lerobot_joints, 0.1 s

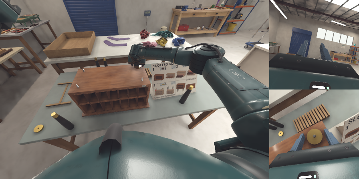R joints 89 19 -100 66 53 -66 77, 693 -147 269, 62 -19 -76, -29 -96 0, 68. L joints 73 68 -53 128 -10 -50 85, 521 260 667, 89 -9 46, -10 -100 0, 42. Torso joints 377. Base. Head -11 47. Camera 107 -15 644, 67 -13 -73, -18 -98 0
{"right_j1.pos": 88.5, "right_j2.pos": 18.8, "right_j3.pos": -100.4, "right_j4.pos": 66.3, "right_j5.pos": 53.1, "right_j6.pos": -65.7, "right_j7.pos": 76.8, "right_grip.pos": 62, "left_j1.pos": 72.7, "left_j2.pos": 67.9, "left_j3.pos": -52.8, "left_j4.pos": 128.4, "left_j5.pos": -10.4, "left_j6.pos": -49.7, "left_j7.pos": 85.1, "left_grip.pos": 38, "t1.pos": 377.1, "forward.pos": 0.0, "left.pos": 0.0, "turn_left.pos": 0.0, "pan.pos": -10.6, "tilt.pos": 47.2}

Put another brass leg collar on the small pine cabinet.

{"right_j1.pos": 90.1, "right_j2.pos": 18.7, "right_j3.pos": -99.2, "right_j4.pos": 68.0, "right_j5.pos": 54.4, "right_j6.pos": -68.1, "right_j7.pos": 76.2, "right_grip.pos": 62, "left_j1.pos": 72.7, "left_j2.pos": 68.0, "left_j3.pos": -52.8, "left_j4.pos": 128.4, "left_j5.pos": -10.4, "left_j6.pos": -49.7, "left_j7.pos": 85.2, "left_grip.pos": 38, "t1.pos": 377.1, "forward.pos": -0.1, "left.pos": 0.2, "turn_left.pos": 0.0, "pan.pos": -10.7, "tilt.pos": 47.2}
